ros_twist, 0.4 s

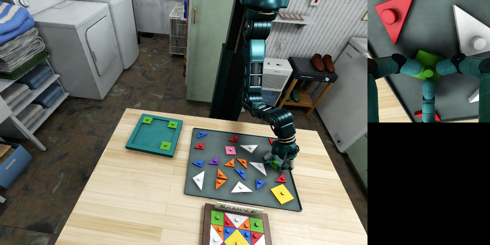R 559 120 15, 0 0 -100, -71 -70 0, 24, tips 0 -20 136, 17 10 136, -18 10 136. Base. Camera 1034 -273 732, -69 -4 -73, -9 99 4

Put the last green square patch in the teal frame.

twist: {linear: {x: 0.000, y: 0.000, z: -0.004}, angular: {x: 0.00, y: 0.00, z: 0.00}}
gripper: {position: 0.016}
thumb: {thumb_x: 0.000, thumb_y: 0.013, thumb_z: 0.000}
index: {index_x: -0.010, index_y: -0.005, index_z: 0.000}
middle: {middle_x: 0.009, middle_y: -0.005, middle_z: 0.000}
cmd_vel: {linear: {x: 0.000, y: 0.000}, angular: {z: 0.000}}
